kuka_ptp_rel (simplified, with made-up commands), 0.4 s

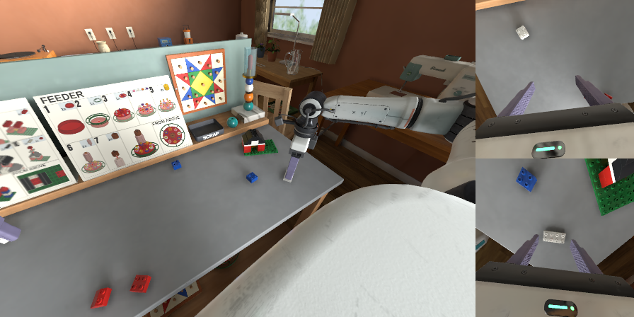R joints 99 90 -110 108 -94 80 -9, 356 -479 45, 0 0 -100, 45 -89 0, 82. L joints 97 46 -90 80 94 -96 28, 537 298 164, 0 0 -100, -12 -99 0, 106. Torso joints 316. Base. Head -37 44. Camera 136 -50 510, 58 -44 -69, -60 -80 0

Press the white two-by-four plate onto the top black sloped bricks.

R: PTP_REL {A1 -3.01, A2 -1.31, A3 -1.70, A4 -0.90, A5 -1.17, A6 -4.61, A7 0.24}
